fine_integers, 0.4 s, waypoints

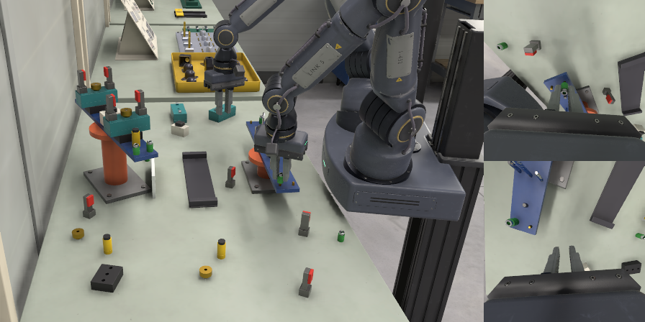R 473 -139 971, 0 0 -100, 78 63 0, 19. L 291 219 962, -7 -25 -97, 97 -26 -1, 14. Base. Camera 305 1297 1536, 7 -89 -45, -99 -10 4
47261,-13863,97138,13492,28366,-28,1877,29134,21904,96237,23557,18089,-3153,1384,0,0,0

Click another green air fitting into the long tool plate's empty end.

47278,-13868,97117,13316,28451,-95,1877,29134,21904,95637,23492,18159,-3116,38,12,-26,-5
